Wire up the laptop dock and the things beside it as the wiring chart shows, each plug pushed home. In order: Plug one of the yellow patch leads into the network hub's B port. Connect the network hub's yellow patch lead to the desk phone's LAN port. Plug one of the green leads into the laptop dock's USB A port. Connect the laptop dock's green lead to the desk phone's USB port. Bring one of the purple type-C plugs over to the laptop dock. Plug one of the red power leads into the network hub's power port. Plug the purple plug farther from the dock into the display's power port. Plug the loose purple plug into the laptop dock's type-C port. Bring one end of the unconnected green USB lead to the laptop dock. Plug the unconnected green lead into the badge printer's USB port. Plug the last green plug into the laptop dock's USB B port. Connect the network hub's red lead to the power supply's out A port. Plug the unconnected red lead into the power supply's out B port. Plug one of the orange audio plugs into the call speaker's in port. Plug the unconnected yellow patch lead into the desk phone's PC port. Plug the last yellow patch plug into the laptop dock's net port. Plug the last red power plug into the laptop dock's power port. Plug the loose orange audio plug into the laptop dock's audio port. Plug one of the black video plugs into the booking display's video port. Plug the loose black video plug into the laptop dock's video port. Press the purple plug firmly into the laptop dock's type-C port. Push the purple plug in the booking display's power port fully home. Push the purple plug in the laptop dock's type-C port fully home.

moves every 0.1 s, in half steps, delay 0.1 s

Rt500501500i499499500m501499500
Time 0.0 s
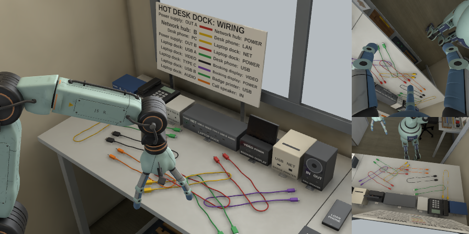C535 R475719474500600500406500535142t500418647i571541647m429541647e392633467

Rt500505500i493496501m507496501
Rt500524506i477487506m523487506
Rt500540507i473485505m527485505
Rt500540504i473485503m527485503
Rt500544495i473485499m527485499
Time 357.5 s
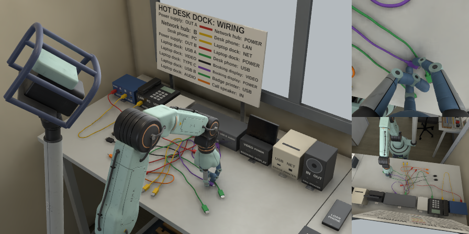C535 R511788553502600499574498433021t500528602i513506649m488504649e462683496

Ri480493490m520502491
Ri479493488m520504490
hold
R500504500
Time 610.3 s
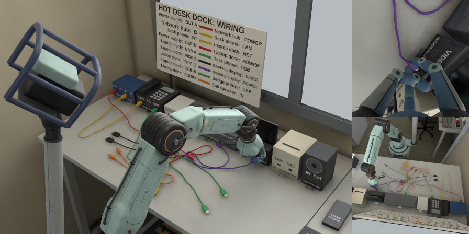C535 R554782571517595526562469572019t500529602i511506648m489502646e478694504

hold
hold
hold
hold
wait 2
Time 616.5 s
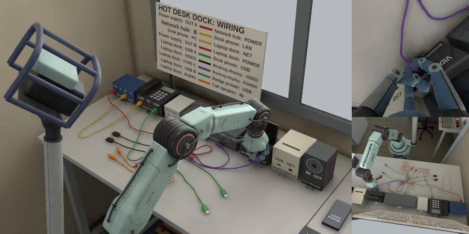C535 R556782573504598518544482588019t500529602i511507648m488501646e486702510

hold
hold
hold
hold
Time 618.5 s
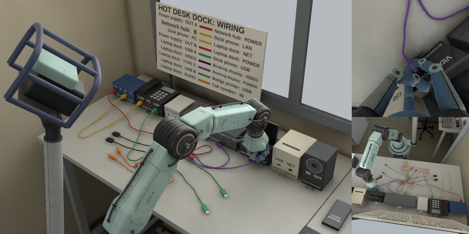C535 R556782573504598518544482588019t500529602i510509648m489500646e486702510

hold
hold
hold
hold
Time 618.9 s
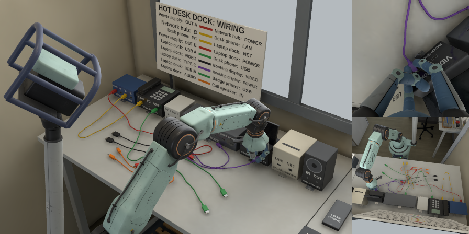C535 R556782573504598518544482588019t500528602i510509648m489499646e486702510

hold
R499500503
hold
R502500503
hold
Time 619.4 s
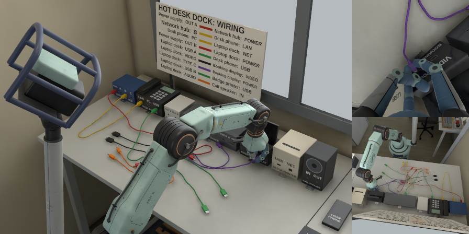C535 R556782573504598518544482588019t500529602i510509648m489499646e486702510

R502500503
R502500503
R504500502
R504500502
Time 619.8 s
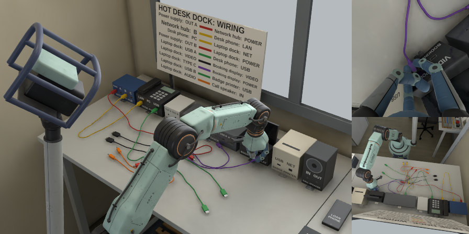C535 R556782574504598518544482588019t500528602i510508648m490498645e486703510

hold
hold
hold
hold
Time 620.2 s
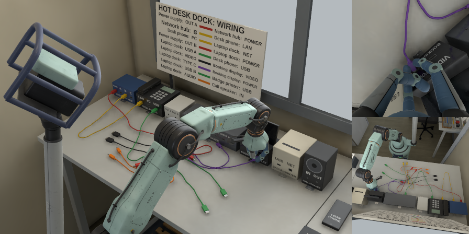C535 R556782574504598518544482588019t500529602i511508648m491497644e487703510

hold
R503500501502504499500
R503500501502506499500
R503498498502508499500
R503498498502508499500
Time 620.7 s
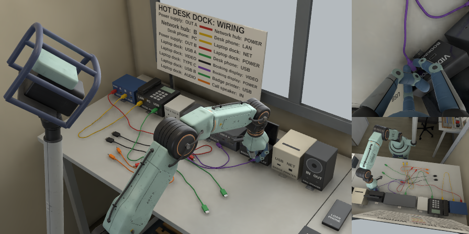C535 R556782574505598518546482587018t500528602i511508648m491496644e486703510

R503500498502508499500
R504500500502510499500
R504500500503510498500
R502500499503508498500
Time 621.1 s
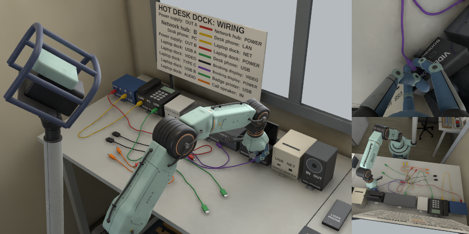C535 R556782574507598519552480583018t500529602i512507648m491496644e486702510

R503498498502508499500
R502500499502510499500
R500500500501508497500
R499498498501508497500
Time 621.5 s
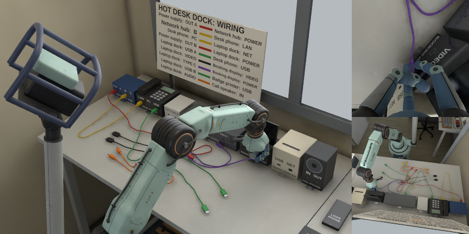C535 R557782573509597520557478579018t500529602i506515647m497493640e485701509

R502498499502508499500
R502500499502508499500
R502502499502508499500i513496505m483510512
R500500500502508499500
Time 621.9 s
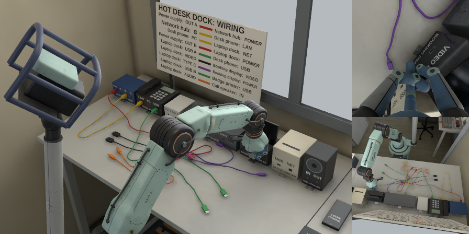C535 R557782573512597521561476576016t500528602i496509642m509495635e484700508

hold
R500500500
hold
R496496489i500499500
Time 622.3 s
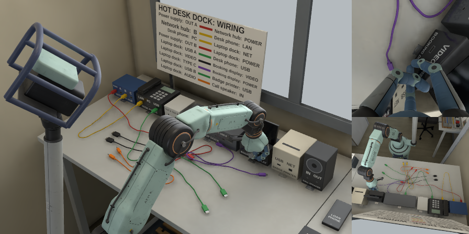C535 R557782573513597521563476574016t500529602i508506647m492504646e483699508

R490492471
R492488466497524502500
R498488473492558507500
R502488480488578512500
